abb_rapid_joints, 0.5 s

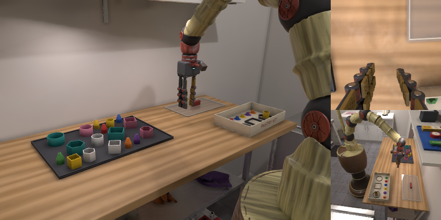R joints 46 31 23 68 0 58 -22, 516 -503 102, 0 0 -100, -40 -92 0, 40. Torso joints 249. Base. Camera 125 512 446, 41 -85 -33, -90 -45 2
MoveAbsJ [46.0,31.1,23.3,67.7,-0.2,57.6,-22.3], vmax, fine, tool0;
g_MoveTo 40.2;
Set_torso [249.2];
Set_base [0.0,0.0,0.0];

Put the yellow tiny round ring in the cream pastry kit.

MoveAbsJ [36.0,35.5,21.1,62.8,-0.2,60.5,-11.9], vmax, fine, tool0;
